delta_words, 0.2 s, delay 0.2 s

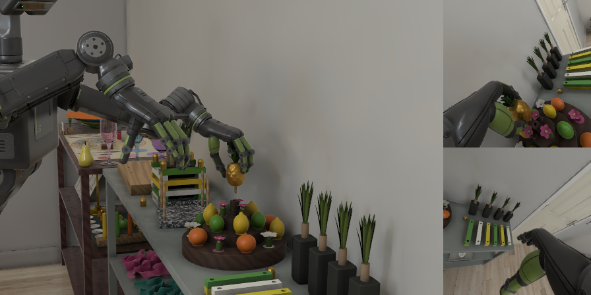R -123 262 1205, 0 100 0, 97 0 -24, 96, tips 15 -12 123, 21 106 124, 4 106 125, -13 107 122, -28 104 102. L 33 370 1592, 28 95 -13, -87 31 40, 39, tips 14 -20 124, 24 -73 125, 6 -74 125, -11 -43 56, -22 -42 51. Base. Camera 580, 0 19 98, 100 -1 0

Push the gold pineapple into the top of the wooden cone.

R right 0 tipaway 0 L left 2 down 11 close 15t502472493i498514497m500514496r500500500l500500500 B500500500
